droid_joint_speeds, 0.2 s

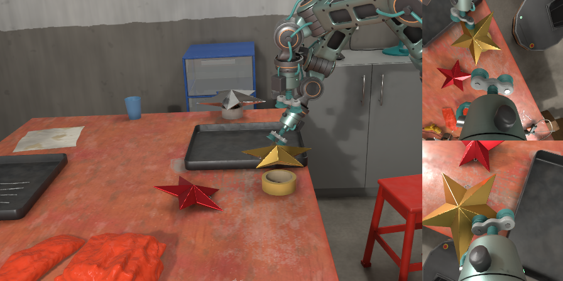R joints 145 -7 -8 124 -24 13 147, 555 -194 115, 56 23 -80, 54 -83 13, 0. L joints 142 -4 50 81 43 -58 49, 528 -27 275, 0 -11 -99, -70 71 -8, 40. Torso joints 508. Camera 613 1114 639, 10 -93 -36, -99 -8 -7

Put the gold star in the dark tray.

[0.16, 0.04, -0.14, -0.06, -0.10, -0.25, -0.04, 1.00, 0.00, 0.01, 0.00, 0.00, 0.00, 0.00, 0.00, 0.00, -0.002]
